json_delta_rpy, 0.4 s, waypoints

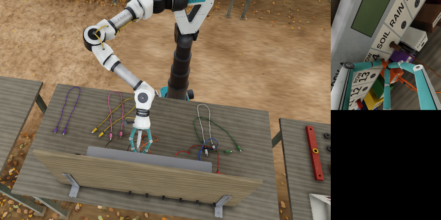R 711 -427 243, 65 -23 -72, -68 24 -69, 15, tips 0 -19 200, 8 9 198, -8 9 198. Base. Camera 1186 -473 1426, -50 16 -85, 23 97 5

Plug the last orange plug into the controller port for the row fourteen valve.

{"arm": {"position": {"x": -9.7, "y": 2.3, "z": -8.0}, "rotation": {"roll": -0.2, "pitch": -0.6, "yaw": -0.1}, "thumb": {"thumb_x": 0.0, "thumb_y": -0.9, "thumb_z": 0.0}, "index": {"index_x": -19.1, "index_y": -11.4, "index_z": -8.0}, "middle": {"middle_x": 19.2, "middle_y": -10.1, "middle_z": -7.6}}, "base": {"forward": 0.1, "left": 0.7, "turn_left": 0.0}}
